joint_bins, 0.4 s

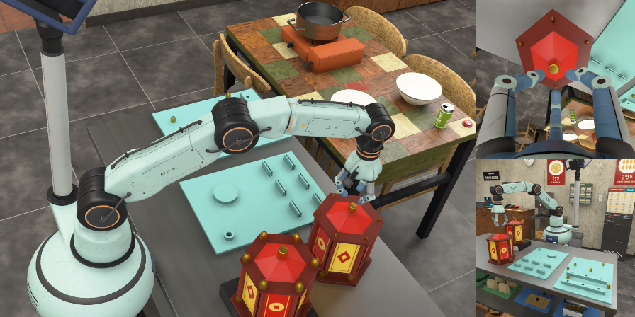R joints 18 45 48 1 80 -104, 626 -197 1109, 3 -1 -100, 6 100 -1, 40, tips 0 -28 146, 24 14 147, -24 14 147. Torso joints 312. Base. Camera -200 -917 2186, 38 62 -69, 89 -45 8

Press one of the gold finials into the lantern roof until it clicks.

108 111 160 126 113 157 72 128 128 128 128 128 128 128 128 128 128 128 128 128
